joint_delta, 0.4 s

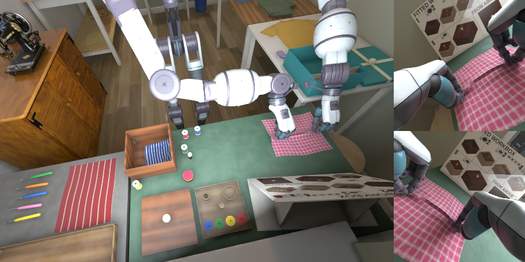R joints 66 -11 -89 75 9 -85 87, 556 379 19, 1 0 -100, 100 4 1, 0, tips 21 52 151, 26 65 153, 9 56 79. L joints 16 76 -29 98 54 -26 23, 560 564 19, 0 0 -100, -100 9 0, 0, tips 22 -49 152, 25 -66 153, 9 -56 79. Torso joints 506. Base. Camera 939 -33 745, -56 5 -83, 18 98 -7

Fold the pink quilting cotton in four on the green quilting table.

R507501511519505479491500t503518493i502483492m500500500 L493522508520502494518500t502480492i504520491m500500500 B500500500
